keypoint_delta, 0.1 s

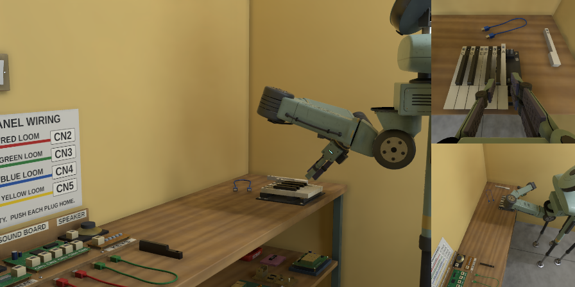R 346 357 1814, -57 74 35, 53 0 85, 30. Base. Camera 440, 0 14 99, 100 0 0

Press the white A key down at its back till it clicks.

R471494513499500500499500500 B500500500
